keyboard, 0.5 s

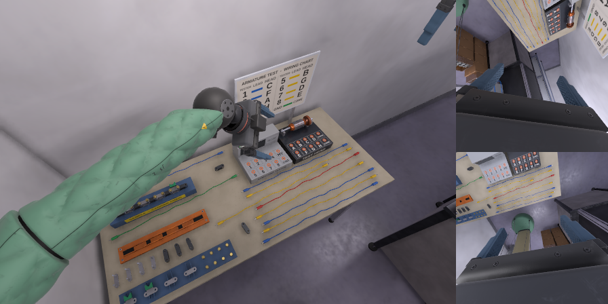R 504 297 538, 0 100 0, 92 0 38, 110. L 91 485 388, 64 73 23, 12 -39 91, 110. Base. Camera 1867, -3 82 57, 100 4 0

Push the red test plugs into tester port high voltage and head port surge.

L> a35 f72 w96 k7 q32 l22
